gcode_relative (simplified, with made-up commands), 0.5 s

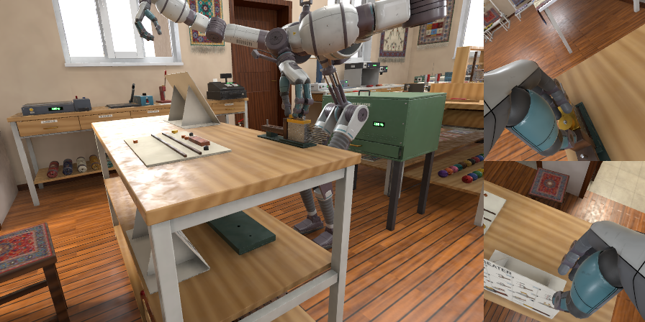R 854 -383 1298, -52 19 -84, 86 11 -50, 30, tips 21 33 153, 30 83 154, 6 83 154. L 577 516 927, 5 -1 -100, 11 -99 1, 28, tips 21 -34 153, 33 -83 155, 9 -82 154. Camera 1109 1272 1034, -39 -88 -29, -91 42 -4

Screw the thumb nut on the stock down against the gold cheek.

T1 G91 G1 X0.0 Y-0.1 Z0.0 A0.0 B0.0 C0.0 S29.4
T2 G91 G1 X0.2 Y-0.6 Z-0.7 A0.0 B0.0 C22.9 S28.4
